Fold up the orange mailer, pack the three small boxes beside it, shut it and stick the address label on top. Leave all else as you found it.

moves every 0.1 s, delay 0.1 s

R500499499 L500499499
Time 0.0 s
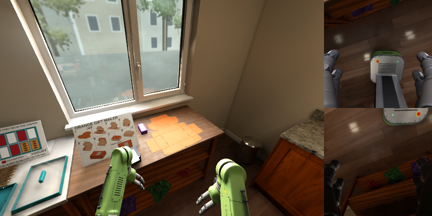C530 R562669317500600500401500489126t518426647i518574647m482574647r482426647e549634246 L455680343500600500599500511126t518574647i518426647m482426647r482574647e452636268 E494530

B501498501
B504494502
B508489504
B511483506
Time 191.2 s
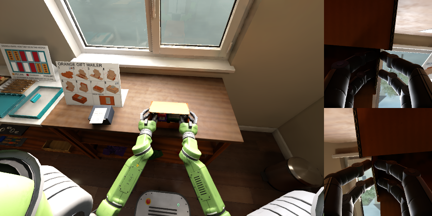C551 R537649357510519598401494511003t518483644i518502643m482506644r482487646e556637224 L482649362505519598400506504007t518511646i518488646m482488646r482509645e445640231 E505551

Lt500508500m500495500
Rt500501500 Lt500502500
R499498493t500502500 L499498492t500499500
R498496482t500504500 L498495478
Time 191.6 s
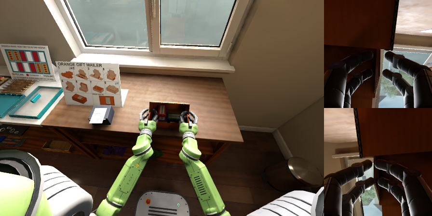C551 R537649356510519598401494511003t518484644i518503643m482507644r482487646e557636223 L482649361505519598400506504019t518518646i518483647m482483646r482516646e444640230 E505551

R496493474499499499500t500496501i500511502m500510501r500492500 L495493472498500502500t500506500i500493500m500493500r500508500
R495489472497498496500t500491502i500520503m500517502r500487500 L490492476493501505500t500512500i500487500m500488500r500513500
R495485478496497493500i500519503m500516502r500489501 L486492486489501508500t500517500i500483500m500483500r500518500
R495484487494495491500t500494502i500513502 L485493496487501510500t500518500i500481500m500482500r500519500
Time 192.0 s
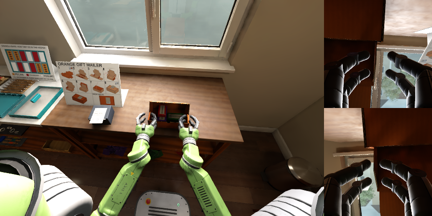C551 R535645346508523597400500509024t518478646i518518646m482520646r482477646e562632216 L478646352504529596400500505040t518529646i518472647m482473647r482527646e440636224 E505551

R495483494492495490500e501495499 L485495503486502510500t500518500i500481500m500481500r500519500
R494483497492495489500i500503500m500502500e499499504 L485495505485502510500t500516500i500483500m500483500r500517500e514497512
R494484497492494488500i500502500e498501506 L485495505485502510500t500510500
R494483496492494489500m500501500 L485495504485503510500
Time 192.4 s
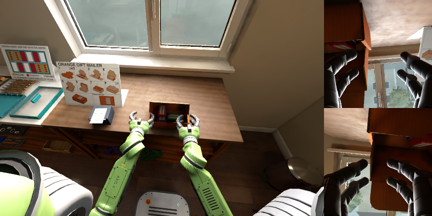C551 R533638344505533594401517500033t518475647i518524647m482524647r482475647e562632216 L472646352501549587401486509081t518549646i518452647m482452647r482548647e445634227 E505551

R493482495492494489500e496502511 L486495504485505509500
R493483495491494489500 L489497505486507508500
R494483495491495489500 L492497507487510507500
R494483496492495489500 L494498509488512505500
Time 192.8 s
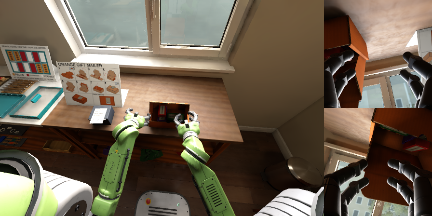C551 R530631341504544590406532488034t518475647i518525647m482525647r482475647e560631221 L467645354503566575406477524084t518550646i518450647m482450647r482550647e451632237 E505551

R494483496492494489500 L496499509489514504500
R493483497492494489500 L497499508490514504500
R492483497493494488500 L497499508490514504500
R491484498493494488500 L497499508490514504500
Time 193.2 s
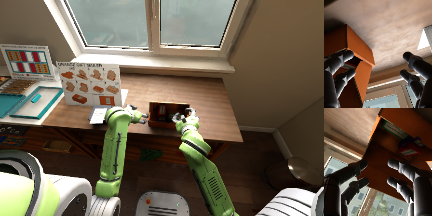C551 R527624340504553585415546476034t518475647i518525647m482525647r482475647e557629228 L466645358513577562414477546084t518550646i518450647m482450647r482550647e453630249 E505551

R491486500494494488500 L497499509489514503500
R490487501495493489500 L497499509489514503500
R488489502495492489500 L497499509490514504500
R487490503496492488500 L498499508490514504500
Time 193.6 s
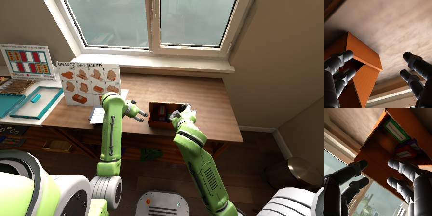C551 R522619340505559581427557463034t518475647i518525647m482525647r482475647e553626236 L465645361521586546428482567084t518550646i518450647m482450647r482550647e452625263 E505551

R486490505497492488500 L499499507491515503500
R485490506497491489500 L500500507492515503500
R484491506497491489500 L502501507493516502500
R484492506498491489500 L504502507495517500500
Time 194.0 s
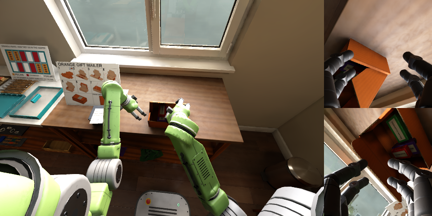C551 R516615343506561579444567452034t518475647i518525647m482525647r482475647e548623243 L465646364526592529446489583084t518550646i518450647m482450647r482550647e452619275 E505551

R485493506498491489500 L506504507496517499500
R485493506498490488500 L508504506497517499500
R485492506498490489500 L509504505498517498500
R485492506498491489500 L509505506498517498500
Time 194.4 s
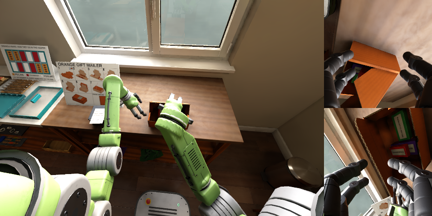C551 R509613346505563578464574443034t518475647i518525647m482525647r482475647e543621249 L468648367534593516469494595084t518550646i518450647m482450647r482550647e451615284 E505551

R484492506499491489500 L509505506498517498500
R484492506499491489500 L509504506498517497500
R485492506498491489500 L509505505498518497500
R485492506498491489500 L509505505498518498500
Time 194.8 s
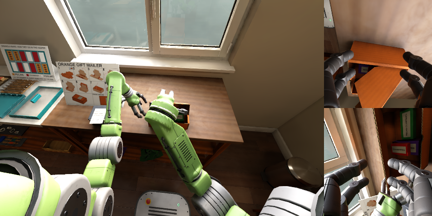C551 R502609349506564577485577438034t518475647i518525647m482525647r482475647e537617255 L472651370540592503496499600084t518550646i518450647m482450647r482550647e451612293 E505551

R489494504499493491500 L507503504499513499500
R495497501499496496500 L504501502500506499500
hold
R501498498
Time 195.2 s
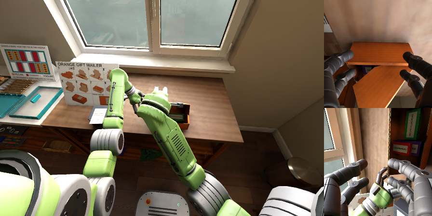C551 R499608350506565576495576435034t518475647i518525647m482525647r482475647e535616257 L474652371541591497508500600084t518550646i518450647m482450647r482550647e451610297 E505551

hold
hold
R501500500
L501500500
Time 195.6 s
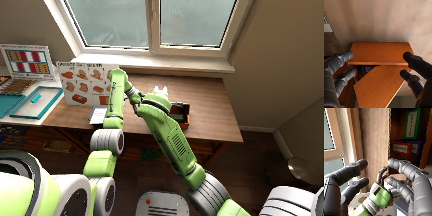C551 R499608350506565576495576435034t518475647i518525647m482525647r482475647e535616257 L474652371541591497508500600084t518550646i518450647m482450647r482550647e451610297 E505551

R502500499
L501500499
hold
hold
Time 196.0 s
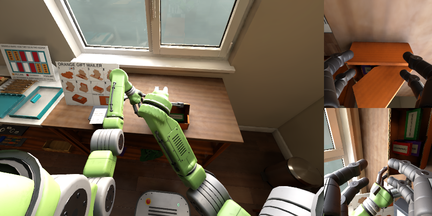C551 R499608350506565576495576435034t518475647i518525647m482525647r482475647e535616257 L474652371541591497508500600084t518550646i518450647m482450647r482550647e451610297 E505551

R501509498503500500500 L504505497500499500500
R502518498505500499500 L507512495
R503522500504499499500 L507514496
R503520503503499500500 L504512498
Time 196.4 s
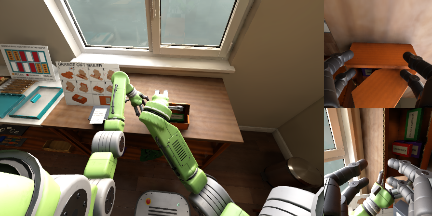C551 R500614351506561579496579439034t518475647i518525647m482525647r482475647e538620254 L476656370541591497507500600084t518550646i518450647m482450647r482550647e452613296 E505551

R502517507 L503512498
R502514510501500500500 L503516498
R502508508 L502517498
R501504504
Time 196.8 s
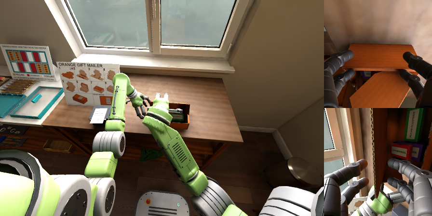C551 R501620355506560580496580441034t518475647i518525647m482525647r482475647e539623255 L477657372543590498507499600084t518550646i518450647m482448645r482549646e452613298 E505551

Lm500502502
R501500501t500504500i500497500m500497500r500503500 Lm500503503
Rt500506500i500495500m500495500r500505500
Rt500506500 Lr500502502
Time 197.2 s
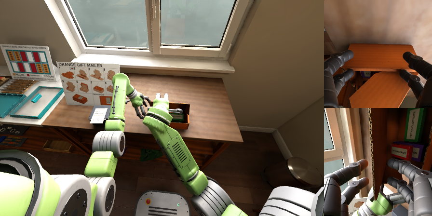C551 R501620355506559580496580441028t518479647i518523647m482523647r482477647e539623254 L476657372543590498507499600084t518550646i518450647m482448645r482549646e452613298 E505551

Rt500506500i500495500m500495500r500505500 Lm500504504
Rt500506500i500495500m500495500r500505500 Lr500503502
Rt500506500i500495500m500495500r500505500 Lm500505503
Rt500506500i500495500m500495500r500505500 Lm500505503
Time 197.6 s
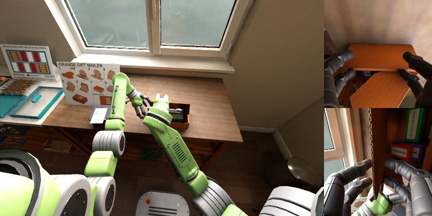C551 R501620355506559580496580441015t518486647i518517647m482517647r482483647e539623255 L476657372543590497507500600084t518550646i518450647m482449647r482549647e452613299 E505551

Rt500506500i500495500m500495500r500505500
Rt500500499i500495500m500495500r500505500
Ri500495500m500495500r500505500 Lm500505502r500504500
Ri500495500m500495500r500505500
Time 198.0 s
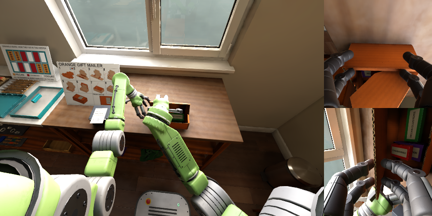C551 R501620355506559580496580441007t518488647i518511647m482511647r482488647e539623255 L476657372543590497507500600084t518550646i518450647m482449647r482549647e452613299 E505551

Ri500495500m500495500r500505500 Lm500506502
Ri500495500m500495500r500500499
Rt500502499i500496498m500496498r500505497
Rt500508497i500489494m500489494r500514494 Lr500504501
Rt500513494i500482489m500482489r500522489
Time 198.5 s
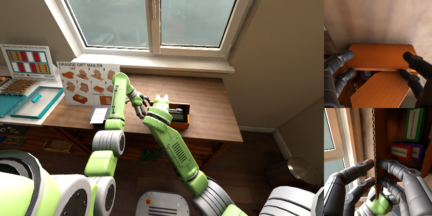C551 R501620355506559580496580441002t518488646i518506646m482506646r482489646e539623255 L476657372543590497507500600084t518550646i518450647m482449647r482550647e452613299 E505551

Rt500514494i500480489m500480489r500524488
Rt500512494 Lm500506502
hold
Lr500505500
Lm500507501
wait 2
R501502500507500499500 Lm500507502
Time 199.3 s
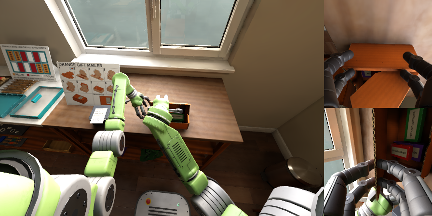C551 R501620355506560580496580441000t518491645i518505645m482505645r482491646e539623255 L476657372543590497507500600084t518550646i518450647m482449646r482550646e452613298 E505551

R501505498515500499500
R501506497518500499500 Lm500508502
R501506498518500499500 Lr500505501
R501505500518500498500
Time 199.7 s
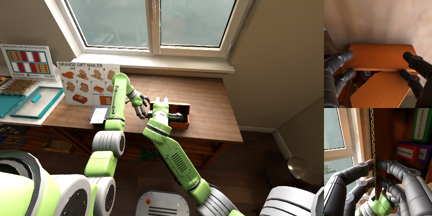C551 R501621354506542590497591458000t518491645i518505645m482505645r482491646e545629247 L476657372543590497507500600084t518550646i518450647m482449646r482550646e452613298 E505551

R501504501518500498500 Lm500508503r500505501
R501503504518500499500
R502503506518500499500i500482491m500482491r500524487
R502506504518500499500 Lr500505500
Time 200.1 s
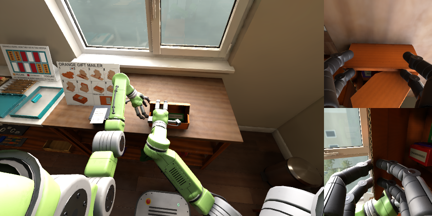C551 R501622355507518598498598482000t518489646i518504645m482504645r482490647e549634242 L476657372543590497507500600084t518550646i518450647m482450646r482550647e452613299 E505551

R501509502518500498500
R501512502517500498500
R501513502516500499500
R501513503512500499500t500515493i500484491m500484491r500526486
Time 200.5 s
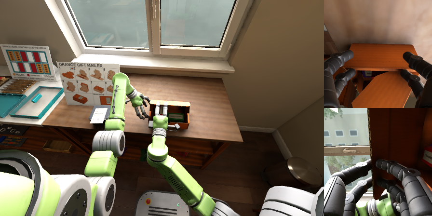C551 R500624354507493600500600507000t518489646i518504645m482504645r482490647e551639240 L476657372543590497507500600084t518550646i518450647m482450647r482551647e452613299 E505551

R501514504508500499500
R501515505505500500500
R501516506504500500500 Lr500503500
R501518507
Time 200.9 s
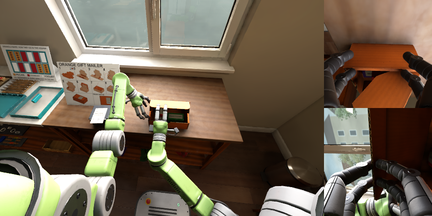C551 R500628354507481598501598519000t518489646i518503644m482503644r482490647e551641241 L476657372543590497507500600084t518550646i518450647m482451647r482552646e452613299 E505551

R502520509501500500500i500486493m500485492r500525486 Lm500505502
R502520513501500500500 Lr500502501
R502521517501500499500
R502519520501500500500t500512494i500483491m500482491 Lm500504502r500501501
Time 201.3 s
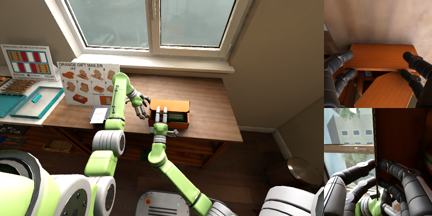C551 R500634357507477597501597523000t518491645i518505645m482505645r482492646e550643242 L476657372543590497507500600084t518550646i518450647m482451647r482551646e452613299 E505551

R502516521501501500500
R502512516t500510495i500480489m500479488r500523488
hold
Lm500504502r500501500
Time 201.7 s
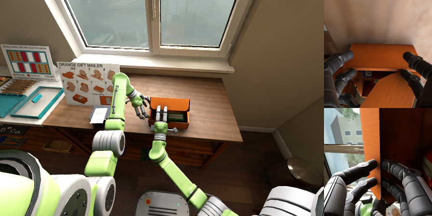C551 R501637362507474596501596526000t518492644i518507647m482507647r482491645e547644245 L476657372543590497507500600084t518550646i518450647m482451647r482551647e451613299 E505551

hold
hold
R501506498495500500500t500505498i500489494m500488494r500513495 Lm500503502r500500501
R500505492493500500500t500501500i500499500m500499500r500501500
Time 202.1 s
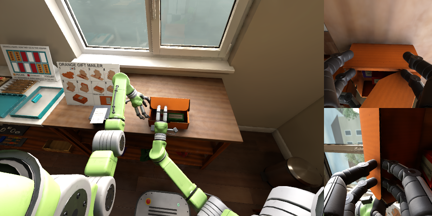C551 R501638361506475597501597525000t518492644i518507647m482507647r482491645e548643244 L476657372543590497507500600084t518550646i518450647m482450647r482551646e452613299 E505551

R500503489493501500500t500499500i500501500m500501500r500499500 Lr500500501
R500500488494501500500t500498500i500502500m500502500r500498500
R500498484494501501500t500498500i500502500m500502500r500497500
R500496480494501501500t500498500i500503500m500503500r500497500
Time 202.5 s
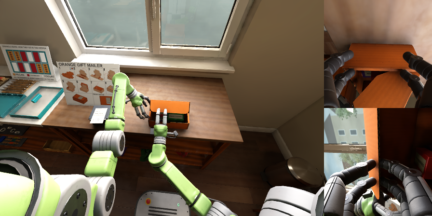C551 R500637353507483598501599517004t518489645i518509647m482509647r482488646e552642239 L476657372543590497507500600084t518550646i518450647m482449646r482549647e452613299 E505551

R499493477494500500500t500490500i500512499m500512499r500491500
R500491478493500500500t500482501i500517500m500517500r500486501 Lm500505502
R501485487488501501500t500480501i500519500m500519500r500484501
R501480497484501502500t500489501
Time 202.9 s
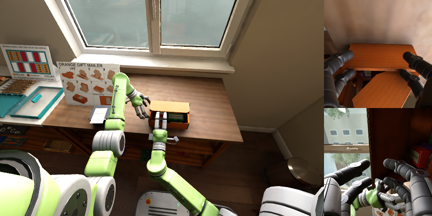C551 R500633344507496600500600504036t518472646i518524647m482524647r482476646e557640236 L476657372543590497507500600084t518550646i518450647m482449646r482550647e451613299 E505551

R500478504482500502500t500497501 Lm500506502
R501478508482500502500
R501478510481500501500t500501500
R501478510481500501500 Lr500502501
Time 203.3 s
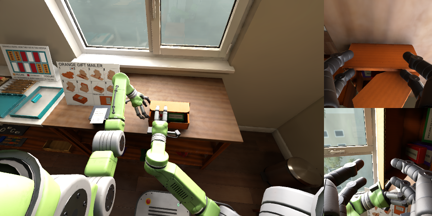C551 R500624346507522597498598478045t518469647i518531647m482531647r482470647e552635239 L476657372543590497507500600084t518550646i518450647m482449646r482550647e452613299 E505551

R501479509481500502500
R502480510481500502500
R501485512481500501500 Lr500502500
R501493514481500501500
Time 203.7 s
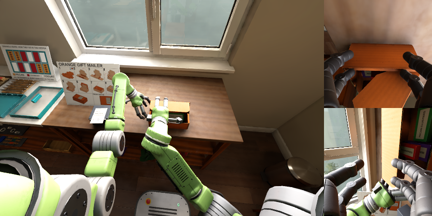C551 R500616350506548588497588452045t518469646i518531647m482531647r482470647e542627249 L476657372543590497507500600084t518550646i518450647m482449646r482550647e452613299 E505551

R502501516481500502500 Lm500506502
R502508517482500502500
R502516514484500502500 Lm500507502r500502501
R502523508487500501500
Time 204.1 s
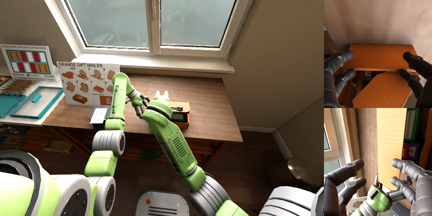C551 R501620355505569573495573431045t518469646i518531647m482531647r482470647e536620260 L476657372543590497507500600084t518550646i518450647m482449646r482550646e452613299 E505551

R501529503490500501500
R501533501492500501500 Lr500503501
R501534504
R502533509
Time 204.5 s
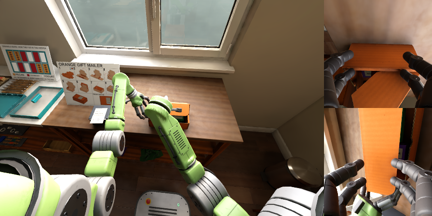C551 R500633356505576564495564424045t518469646i518530647m482530647r482470647e537621261 L476657372543590497507500600084t518550646i518450647m482450646r482550646e452613299 E505551

R502531514 Lm500507502
R503529517r500498501 L504516498
R502528516497500500500r500493503 Lr500499501
R500525512495500500500r500486506 Lm500499502r500494501
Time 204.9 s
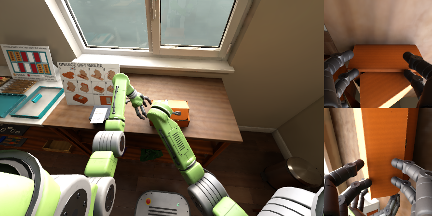C550 R501642360504577564495564423046t518469646i518531647m482532647r482484641e537624262 L476657373543590498506499600084t518550646i518450647m482460647r482560646e451614299 E505551

R499521507492501500500m500498499r500480507 Lm500494502r500490502
R498516504489501500500r500476507 Lm500491502r500486502
R499513501487501500500m500499500r500477505 Lm500492500r500485502
R499511498486500501500r500477504 Lm500495498r500481502
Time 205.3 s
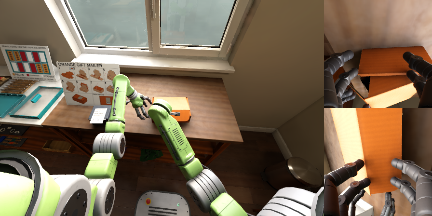C551 R501649359504585552494552415046t518469646i518531647m482530646r482478644e536622264 L477658372543590500506497600084t518550646i518450647m482453649r482562645e452615296 E505551

R500507499491500501500r500476504 Lr500479502
Rr500475504 L501509497496501502500r500476502
Rr500475503 Lr500474502
Rr500474503 L502509496r500473502
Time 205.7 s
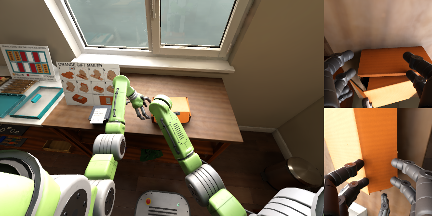C551 R501651358503589546494546411046t518469646i518531647m482530647r482475646e536620266 L476659372542591501505496600084t518550646i518450647m482450647r482559645e452615296 E505551

R500501502r500473503 L502508496r500473501
R500498497r500472503 L503504497r500472501
R501495489t500497500i500502500m500503500r500490499 L503497498r500481500
R502494482504500500500r500511498 L502487499r500494500
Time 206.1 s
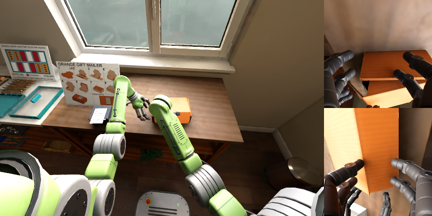C551 R501650355503589545494545411046t518469646i518531647m482531647r482450649e536620263 L477659370541591498506500600084t518550646i518450647m482450647r482533646e452614294 E505551

R504496480509498500500r500516498 L501486497r500501501
R505500481513498499500m500501500r500513499 L501488500500499501500r500507501
R505503484515497499500 L502491506500497500500r500514500
R505505487516497500500 L502496511500495500500r500515500
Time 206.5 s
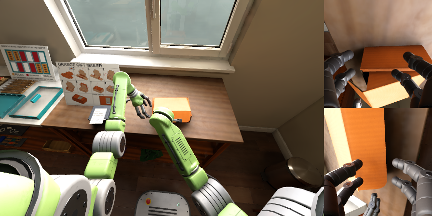C551 R502650349502580560497560420050t518467646i518532647m482533647r482465647e542626252 L477654372541591498504500600084t518550646i518450647m482450647r482537647e452612297 E505551

R505505488517497500500 L502499515500494500500r500512499
R505505488517497500500 L502501513500494500500
R505505487517497499500 L503502508500495500500
R505504486517497499500 L503504502r500502500
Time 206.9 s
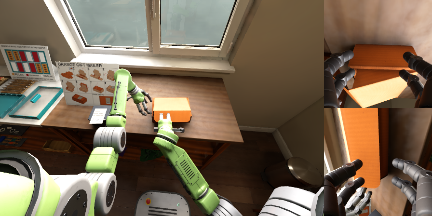C551 R504651343499563578500578437050t518467646i518533647m482533647r482466647e552632237 L478655377541591501496501600084t518550646i518450647m482450647r482549646e452611300 E505551

R505504486516497500500 L503505499
R503503491511498500500 L502504499
R501501497
hold
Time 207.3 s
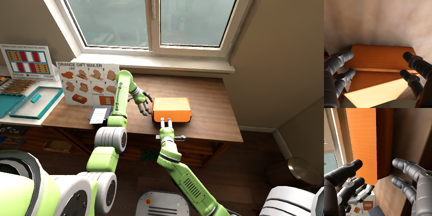C551 R505652341497550586502586450050t518467646i518533647m482533647r482467647e558634231 L479656378541591501496500600084t518550646i518450647m482450647r482550647e453611301 E505551

hold
hold
hold
R500500498 L500498498
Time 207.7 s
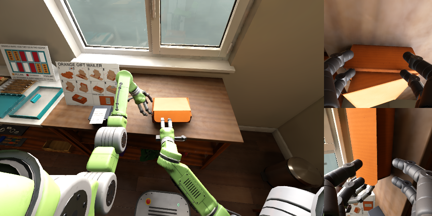C551 R505652341497550586502586450050t518467646i518533647m482533647r482467647e559634230 L479657377541591501496500600084t518550646i518450647m482450647r482550647e453611300 E505551

R500500498 L500498498
L500499498
hold
hold
R498501501507501500500t500502500i500497500m500497500r500503500 L502501500500502500500
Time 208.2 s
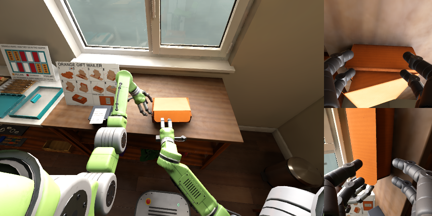C551 R505652340497550586502586450050t518467646i518533647m482533647r482467647e559634230 L479656377541591501496500600084t518550646i518450647m482450647r482550647e453611300 E505551

R495503504513501501500t500505500i500495500m500495500r500505500 L503501500500503500500
R493504505516500501500i500496500 L503502500
R493504504517501500500t500502500i500497499r500504499 L502503500500501500500
R493503504517501500500t500507498i500489497m500489497r500512497 L501505499
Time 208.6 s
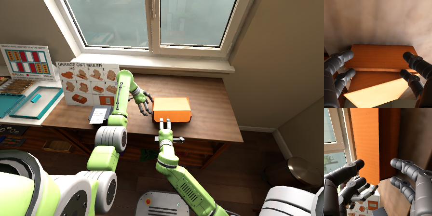C551 R503653343498534594501594466042t518471646i518529647m482529647r482471647e560637230 L479657378541591501499500600084t518550646i518450647m482449646r482550646e453611301 E505551

R493504506516501501500t500502500i500496499m500496499r500504499 L501507498
R494504509514500501500t500500501i500502501m500502501r500498501 L501509498
R495504512512500500500 L501511498m500501501
R498503515508500500500m500504501r500496501 L501513498
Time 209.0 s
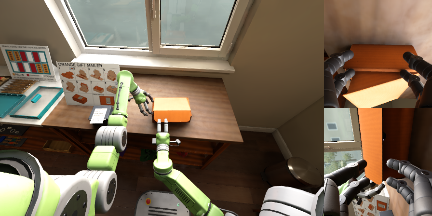C551 R500654347499512599500599488037t518473647i518525646m482526646r482474646e557641234 L480657379542591501499499600084t518550646i518450647m482449646r482549646e453612302 E505551

R499502517 L501514498m500502501
R500501511
Lr500502501
R501501501 Lm500503502
